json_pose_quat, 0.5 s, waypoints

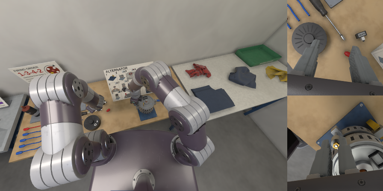R 392 56 158, 0 1 -100, 96 -27 0, 16. L 333 345 221, 28 47 -84, 86 -51 -1, 52. Base. Head 0 58. Camera 11 1 882, 53 0 -85, 0 -100 0
{"right": {"position": [0.392, 0.056, 0.158], "rotation": [0.002, -0.797, -0.603, -0.004], "gripper": 0.016}, "left": {"position": [0.333, 0.345, 0.221], "rotation": [0.144, -0.834, -0.471, -0.248], "gripper": 0.052}, "base": [0.000, 0.000, 0.000], "head": [-0.001, 1.011]}

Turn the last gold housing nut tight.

{"right": {"position": [0.392, 0.056, 0.159], "rotation": [0.001, -0.332, -0.943, -0.003]}}
